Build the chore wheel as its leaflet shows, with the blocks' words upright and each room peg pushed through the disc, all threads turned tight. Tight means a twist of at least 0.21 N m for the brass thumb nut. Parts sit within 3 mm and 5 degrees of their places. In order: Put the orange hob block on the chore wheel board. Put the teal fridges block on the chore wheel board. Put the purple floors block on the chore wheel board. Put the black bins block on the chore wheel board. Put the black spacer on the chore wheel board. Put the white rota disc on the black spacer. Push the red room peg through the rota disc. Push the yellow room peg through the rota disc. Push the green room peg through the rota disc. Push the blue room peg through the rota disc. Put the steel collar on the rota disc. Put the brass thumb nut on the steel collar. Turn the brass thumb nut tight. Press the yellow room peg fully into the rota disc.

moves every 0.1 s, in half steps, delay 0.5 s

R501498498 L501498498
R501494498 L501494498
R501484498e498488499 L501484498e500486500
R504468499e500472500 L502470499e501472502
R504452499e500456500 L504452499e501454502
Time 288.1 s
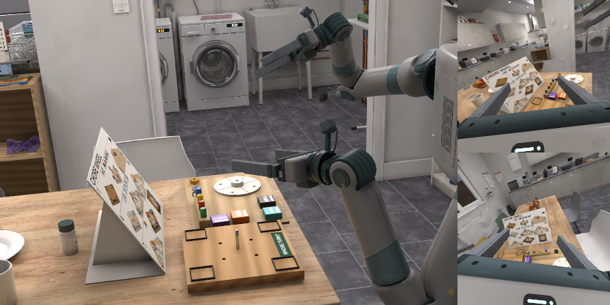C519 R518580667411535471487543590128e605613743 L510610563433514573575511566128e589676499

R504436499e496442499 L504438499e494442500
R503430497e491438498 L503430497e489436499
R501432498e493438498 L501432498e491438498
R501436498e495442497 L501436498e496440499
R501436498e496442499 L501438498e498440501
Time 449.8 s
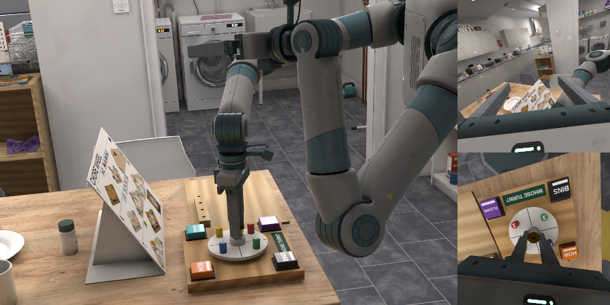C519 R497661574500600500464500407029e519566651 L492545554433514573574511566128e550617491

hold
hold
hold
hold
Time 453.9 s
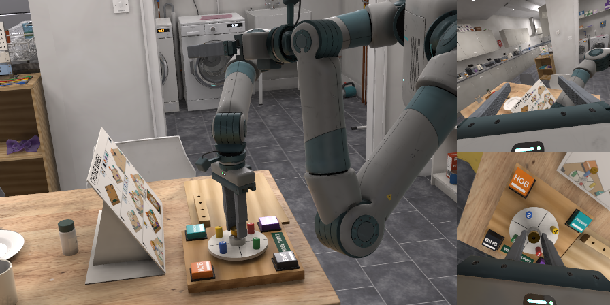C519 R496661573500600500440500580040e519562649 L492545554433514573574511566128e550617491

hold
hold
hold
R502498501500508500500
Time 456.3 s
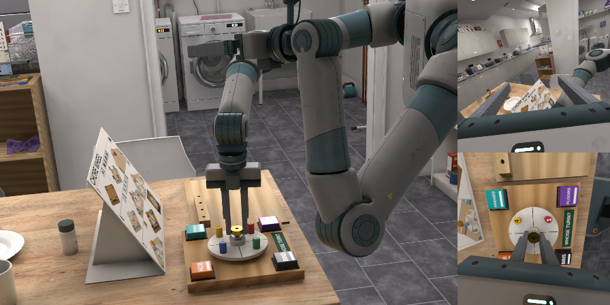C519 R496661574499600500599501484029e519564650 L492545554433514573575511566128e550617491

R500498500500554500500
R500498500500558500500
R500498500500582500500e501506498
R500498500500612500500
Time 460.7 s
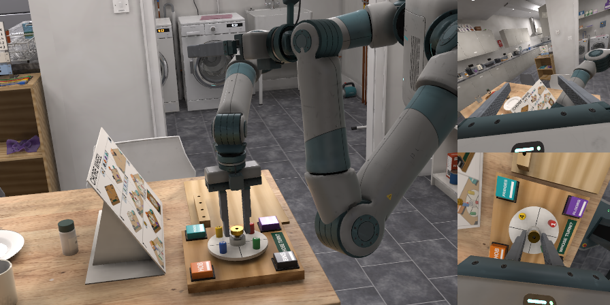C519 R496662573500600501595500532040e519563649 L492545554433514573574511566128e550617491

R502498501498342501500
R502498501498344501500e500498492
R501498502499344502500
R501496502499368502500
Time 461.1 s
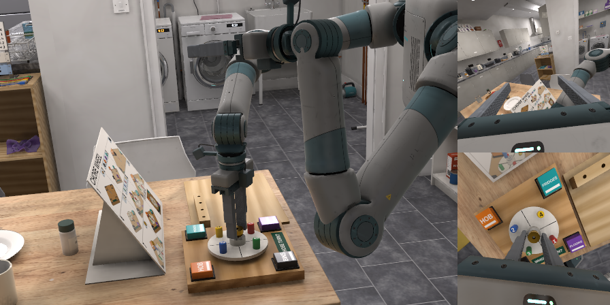C519 R496662574500600500539500592040e519563650 L492545554433514573574511566128e549617491

R502498501500412500500
R502498501500456500500
R502498501
R502498501500496500460
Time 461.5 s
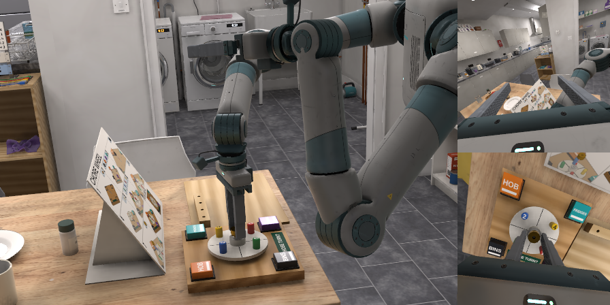C519 R496662574500600500458500591040e519563650 L492545554433514573575511566128e550617491

hold
hold
hold
R502498501500524500500
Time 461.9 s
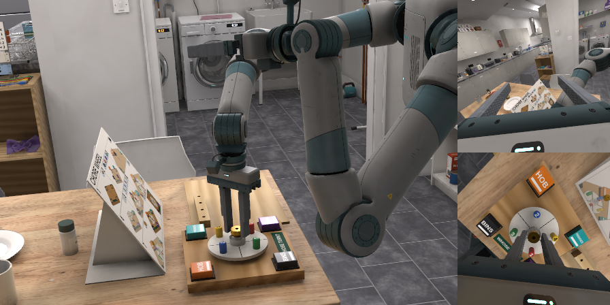C519 R496662574500600500421500561040e519562649 L492545554433514573575511566128e550617491

R502498501500570500500e500502494
R502498501500612500500
R502498501500640500500
R502498501500650500500e500504500
R502498501500654500500
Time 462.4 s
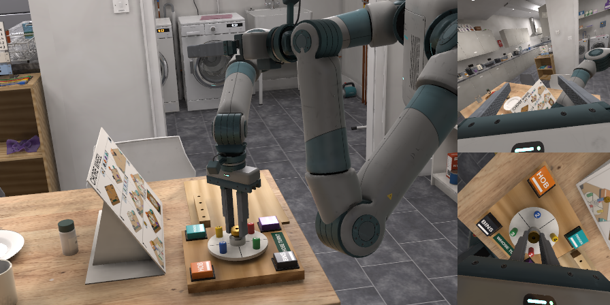C519 R496662573500600500420500560029e519562649 L492545554433514573575511566128e550617491

R502498501502656499500
R502498501502656499500e501502498
R502498501502656499500
R502498501502656499500
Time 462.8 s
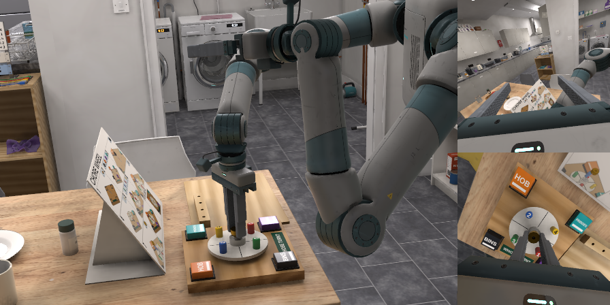C519 R496662574500600500456500590029e519563649 L492545554433514573575511566128e550617491

R502498499502656499500e502506493
R502498499500658500500
R502498499500658500500e501504496
R502498499500658500500
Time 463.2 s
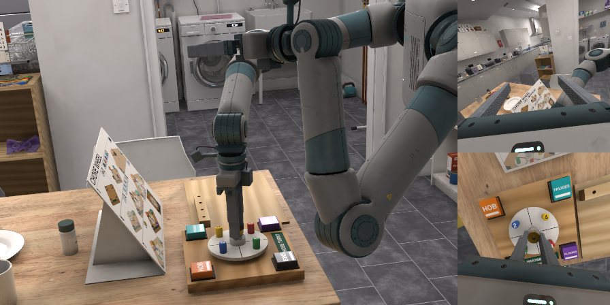C519 R496662574500600500536500593029e519563650 L492545554433514573575511566128e550617491

R502498499500656500500
R502498499500656500500e501508498
R500498500500640500500
R500498500500610500500
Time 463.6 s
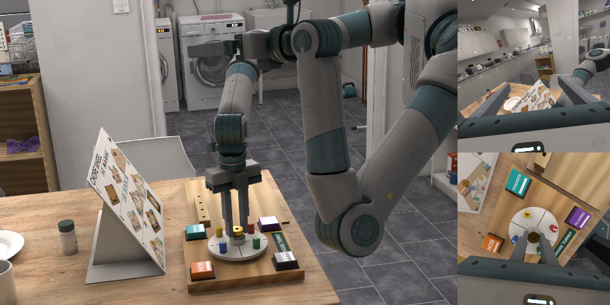C519 R496662574500600500593500536029e519563650 L492545554433514573575511566128e550617491

R500498500500582500500
R500498500500564500500
R500498500500556500500e500504494
R500498500500552500500
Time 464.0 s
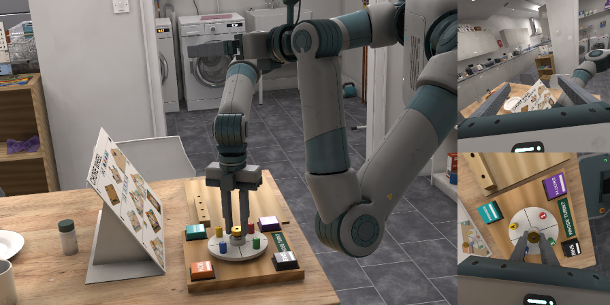C519 R496662574500600500589500454029e519564650 L492545554433514573575511566128e550617491

R500498500500568500500
R500498500500598500500e500506494
R500498500500626500500
R500498500500644500500e501508496
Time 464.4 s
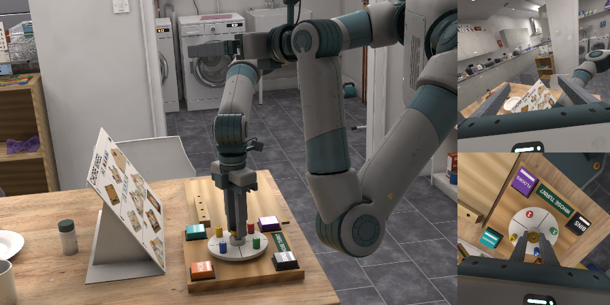C519 R497662574500600500554500416029e519565650 L492545554433514573574511566128e550617491

R500498500500652500500
R501498502500656500500e501508496
R501498502502656499500
R501498502502658499500
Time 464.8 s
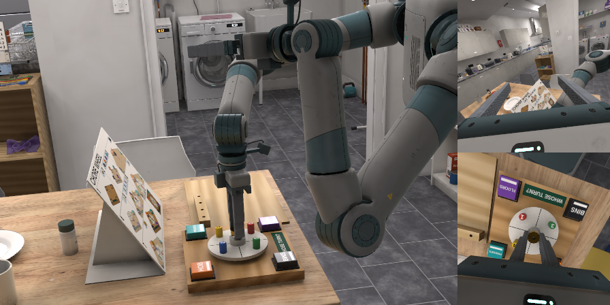C519 R497662574500600500521500402029e519565650 L492545554433514573575511566128e550617491

R501498502502632499500e502506499
R501498502500588500500
hold
hold
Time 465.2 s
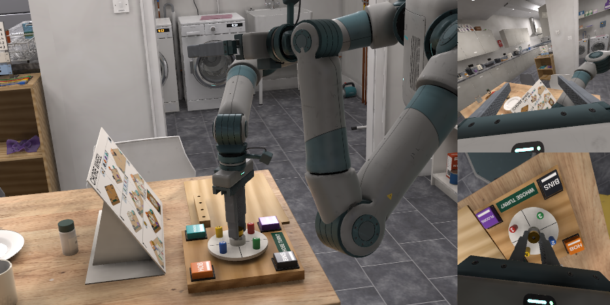C519 R497662574500600500445500416029e519566651 L492545554433514573575511566128e550617491

hold
hold
hold
R501498502500500500511
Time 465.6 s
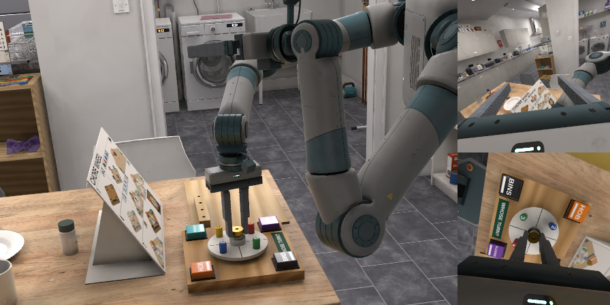C519 R496662573500600500403500474029e519567651 L492545554433514573574511566128e550617491

hold
hold
hold
R504498501500494500500
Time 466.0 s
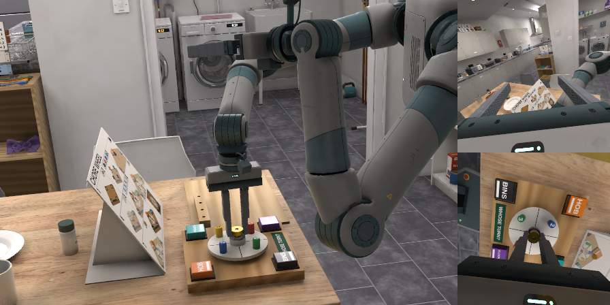C519 R496662573500600500402500481029e519567651 L492545554433514573574511566128e550617491

R502498501500458500500
R502498501500416500500
R502498501500382500500e500498494
R502498501500364500500
R502498501500358500500e500492492
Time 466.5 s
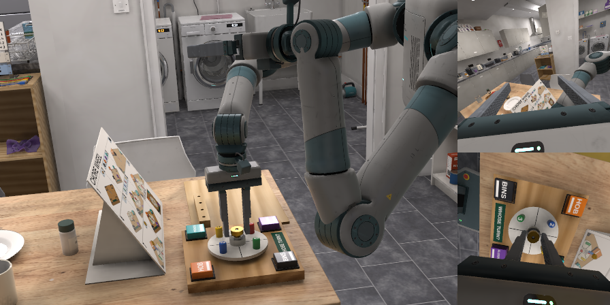C519 R496662574500600500402500481040e519567651 L492545554433514573575511566128e550617491

R502498501500356500500
R501498502500356500500
R501498504500356500500e499494498
R501498504500356500500
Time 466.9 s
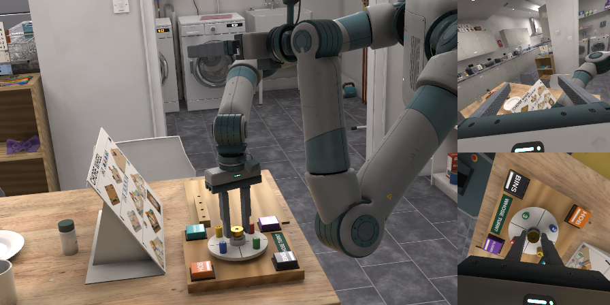C519 R496662573500600500414500450040e519567651 L492545554433514573574511566128e550617491

R503496503500354500500
R502498501500354500500e500496494
R502498501499356498500
R502498501498356501500
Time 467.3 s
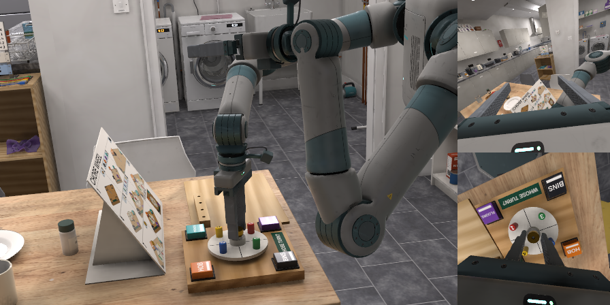C519 R496662573500600501472500404040e519566650 L492545554433514573574511566128e550617491

R502498501498356501500e499498496
R502498501498356501500
R502498501500356500500
R502498501500356500500e500496494
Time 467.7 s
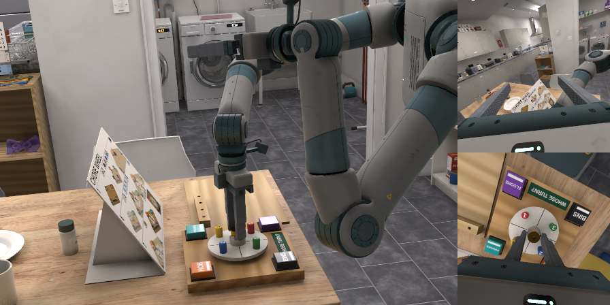C519 R496662574500600501548501412040e519565650 L492545554433514573575511566128e550617491

R501498502500354500500
R501498502500354500500
R501498502498362501500e500500494
R502498501498398501500
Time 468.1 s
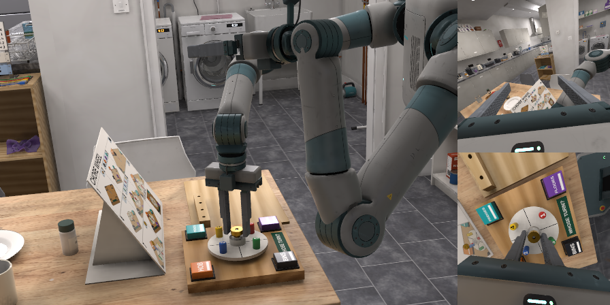C519 R496662574500600500595500470040e519564650 L492545554433514573574511566128e550617491

hold
hold
R502498501500492500460
hold
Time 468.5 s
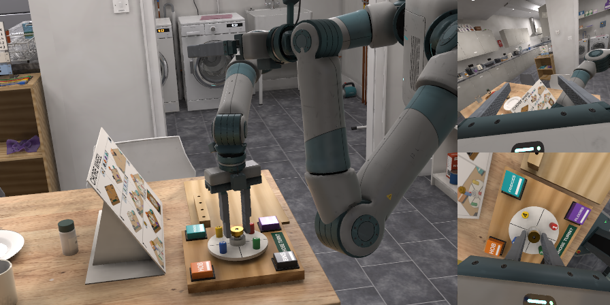C519 R496662573500600501589500546040e519564649 L492545554433514573574511566128e550617491

hold
hold
R501496502500508500500
R501496502501544502500
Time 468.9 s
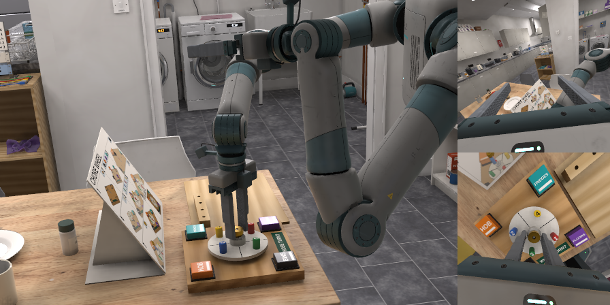C519 R496662573500600500561500579040e519563649 L492545554433514573575511566128e550617491

R501496502501586502500
R501498502501620502500e500502500
R501498502501636502500
R501498502501642502500
